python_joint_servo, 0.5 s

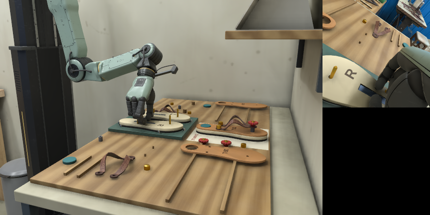R joints -16 6 102 -38 -101 80, 547 9 41, 6 2 -100, 29 -96 0, 3, tips 22 40 129, 24 72 131, 8 52 83, -13 49 73. Torso joints 724. Base. Camera 1212 -689 343, -63 74 -25, 76 65 0
arm.servo_j([-0.284, 0.105, 1.784, -0.660, -1.769, 1.402])
arm.gripper.move(0.003)
arm.move_thumb(0.022, 0.040, 0.129)
arm.move_index(0.024, 0.072, 0.131)
arm.move_middle(0.008, 0.052, 0.083)
arm.move_ring(-0.013, 0.049, 0.073)
torso.move(0.724)
base.move(0.000, 0.000, 0.000)

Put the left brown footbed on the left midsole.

arm.gripper.move(0.000)
arm.move_thumb(0.022, 0.048, 0.129)
arm.move_index(0.025, 0.064, 0.131)
arm.move_middle(0.008, 0.052, 0.090)
arm.move_ring(-0.013, 0.048, 0.080)
